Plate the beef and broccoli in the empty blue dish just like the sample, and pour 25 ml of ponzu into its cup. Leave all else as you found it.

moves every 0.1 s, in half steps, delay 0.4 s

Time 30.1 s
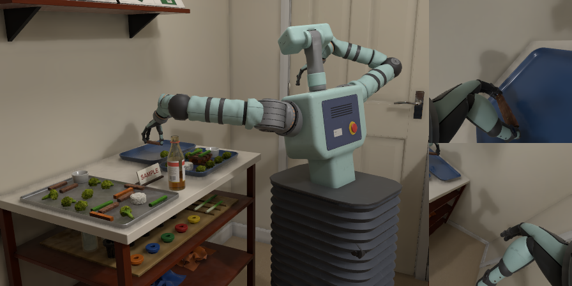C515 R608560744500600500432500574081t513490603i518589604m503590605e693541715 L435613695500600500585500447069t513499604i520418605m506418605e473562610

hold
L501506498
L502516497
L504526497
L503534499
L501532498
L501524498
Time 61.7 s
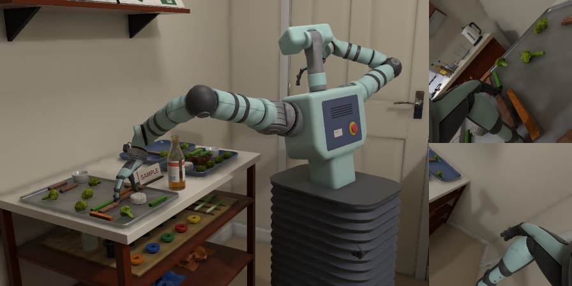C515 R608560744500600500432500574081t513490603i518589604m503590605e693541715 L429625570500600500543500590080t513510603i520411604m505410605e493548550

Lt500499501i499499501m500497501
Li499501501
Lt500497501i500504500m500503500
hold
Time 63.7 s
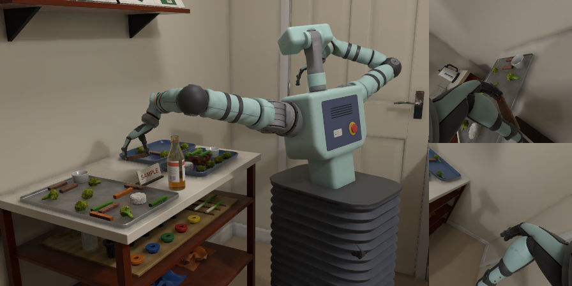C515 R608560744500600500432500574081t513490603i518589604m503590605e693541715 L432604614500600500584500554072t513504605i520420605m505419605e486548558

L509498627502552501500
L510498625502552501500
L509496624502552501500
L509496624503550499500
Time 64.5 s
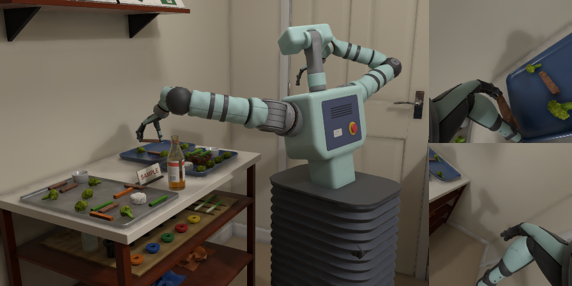C515 R608560744500600500432500574081t513490603i518589604m503590605e693541715 L436603670500600499598500478072t513504605i520420605m505419605e474553589

L503540552503512502500
L500538521
L499522502
hold
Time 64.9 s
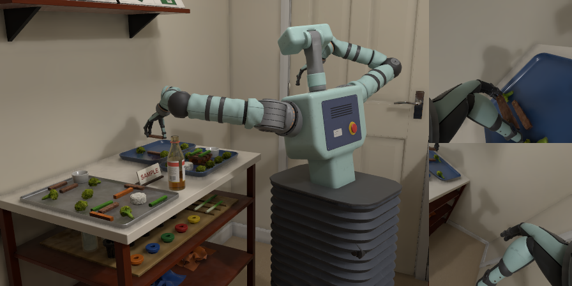C515 R608560745500600500432500574081t513490603i518589604m503590605e693541715 L438607696500600499586499450072t513504605i520420605m505419605e473559609

hold
hold
L501498498
hold
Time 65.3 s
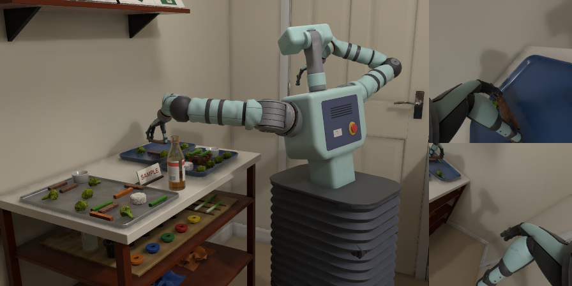C515 R608560744500600500432500574081t513490603i518589604m503590605e693541715 L438613701500600500585500447072t513504605i520420605m505419605e474564615

L500498496
hold
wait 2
L501498498
hold
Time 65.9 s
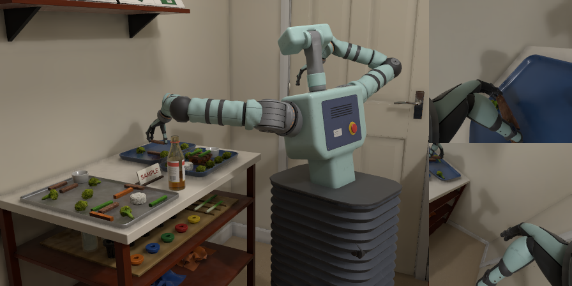C515 R608560744500600500432500574081t513490603i518589604m503590605e693541715 L438614701500600500585501447072t513504605i520420605m505419605e474564615

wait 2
L501504498
L501514498e502502505
L501526498
L499530497
L502530497
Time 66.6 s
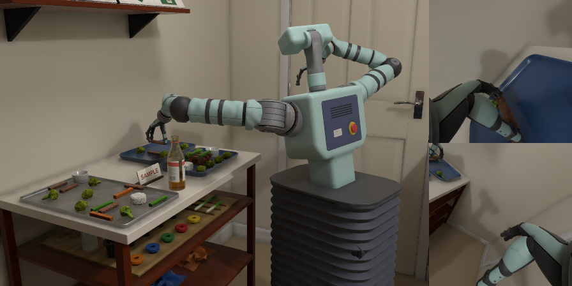C515 R608560744500600500432500574081t513490603i518589604m503590605e693541715 L438614701500600501585501447072t513504605i520420605m505419605e474564615

L502524497
L501516498
L501510498t500498500
Lt500499500i500501500
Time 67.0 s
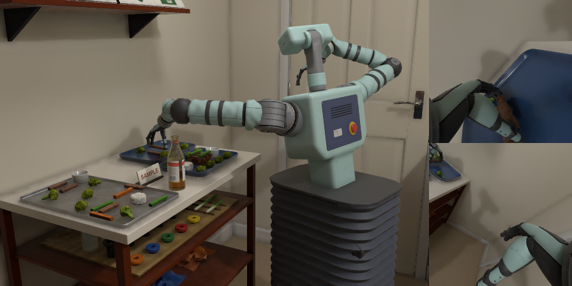C515 R608560744500600500432500574081t513490603i518589604m503590605e693541715 L438620701500600500585500447072t513504605i520420605m505419605e474566616

Lt500501500i500499500m500499500
Lt500501500i500498500m500498500
Lt500502500i500498500m500497500
Lt500502499i500497500m500497500
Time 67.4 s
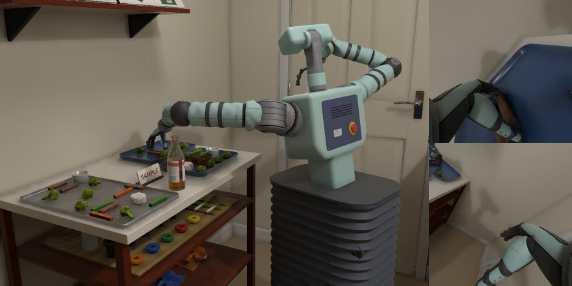C515 R608560744500600500432500574081t513490603i518589604m503590605e693541715 L438624701500600500585500447072t513504605i520420605m505419605e474568616

Lt500503499i500494499m500495500
Lt500503499
Li500497500
Lt500502500
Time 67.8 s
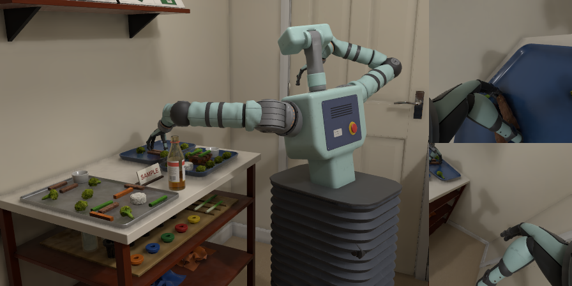C515 R608560744500600500432500574081t513490603i518589604m503590605e693541715 L438624701500600500585501447076t513505605i520417605m505416605e474569616

hold
hold
hold
hold
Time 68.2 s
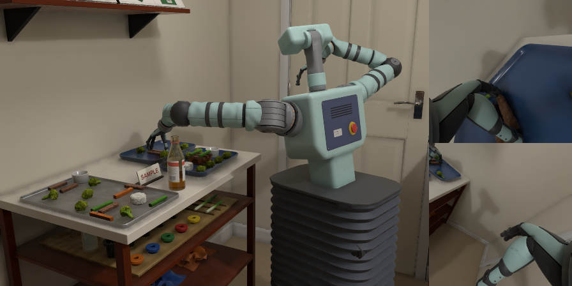C515 R608560744500600500432500574081t513490603i518589604m503590605e693541715 L438624701500600500585501447080t512508604i520411604m505412605e474568616

L500474496
L500446491
L498426467501500498500
L495420435504500497500t500501500i500499500m500498500
L492436404507498495500
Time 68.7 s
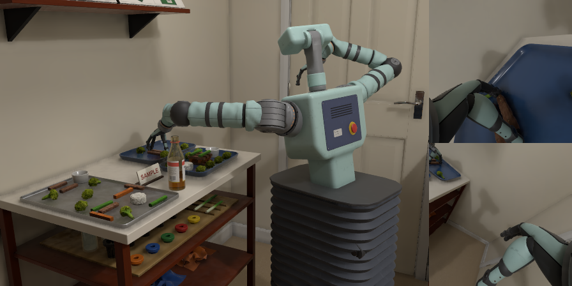C515 R608560744500600500432500574081t513490603i518589604m503590605e693541715 L438624701500600500585501447080t513509604i520412605m505412605e474568616

L490460382508496493500
L489480372509496491500
L490490371509496491500
L490496371509496491500
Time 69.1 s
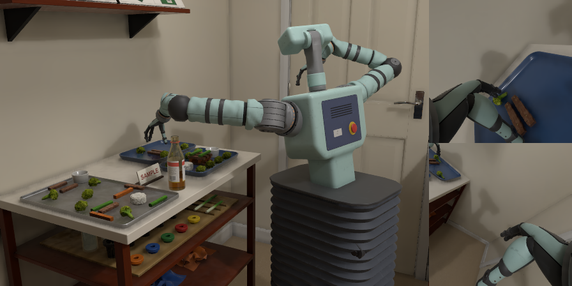C515 R608560745500600500432500574081t513490603i518589604m503590605e693541715 L437610694500600502585501447080t513509604i520411604m505412605e473561607

L490498371511498492500
L491498369510498494500
L489498368508496493500
L490498371509496491500
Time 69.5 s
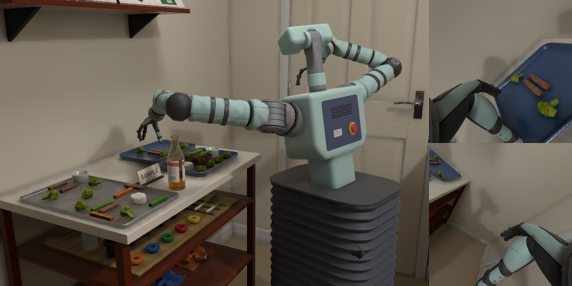C515 R608560744500600500432500574081t513490603i518589604m503590605e693541715 L435605668505599509586501449080t512510603i520412605m506410605e475556580

L491498373511496492500
L489498372510496494500
L489498372510496494500e552484456
L491498373510498494500
